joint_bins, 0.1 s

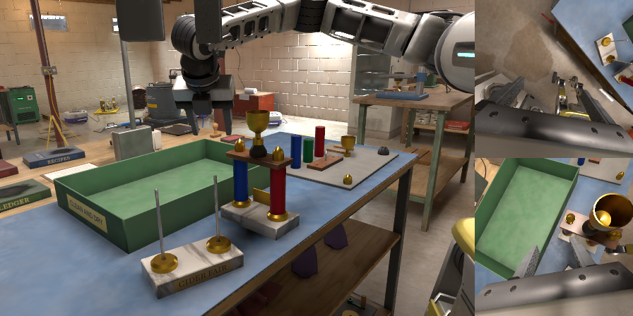R joints 110 17 -115 78 -86 101 -40, 513 -180 1086, 4 -52 -85, -100 -8 0, 60. L joints 138 54 -108 95 -61 109 -139, 396 289 1262, 0 0 -100, 0 -100 0, 110. Torso joints 477. Base. Camera 316 516 1245, 19 -93 -30, -98 -19 -3

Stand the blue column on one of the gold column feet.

133 139 129 127 128 128 116 139 128 128 128 128 128 128 128 255 128 128 128 128
